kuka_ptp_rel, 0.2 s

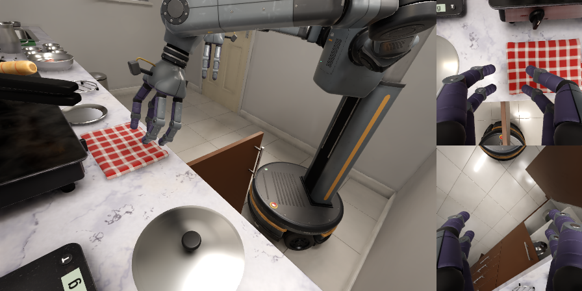R joints 92 18 -82 89 92 -98 -19, 643 51 964, 0 0 -100, 0 100 0, 151, tips 22 -87 176, 22 87 176, -22 87 176, -22 -87 176. L joints -55 125 38 65 -80 62 -45, 757 557 922, 29 27 -92, 65 -76 -2, 58, tips 22 41 176, 22 -36 176, -22 -36 176, -22 36 176. Torso joints 538. Camera 590 1002 1210, -2 -83 -56, -99 -5 12

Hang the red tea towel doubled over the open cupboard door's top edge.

R: PTP_REL {A1 0.11, A2 0.00, A3 0.10, A4 -0.07, A5 0.11, A6 -0.12, A7 -0.04}
L: PTP_REL {A1 -1.16, A2 3.06, A3 -3.56, A4 -2.63, A5 3.07, A6 -3.56, A7 2.43}
L: GRIP(62.7)
L: SET_thumb({thumb_x 0.0, thumb_y 6.5, thumb_z 0.7})
L: SET_index({index_x 0.0, index_y -9.7, index_z 0.5})
L: SET_middle({middle_x 0.0, middle_y -9.7, middle_z 0.5})
L: SET_ring({ring_x 0.0, ring_y 9.8, ring_z 0.5})
SET_torso({t1 -1.8})
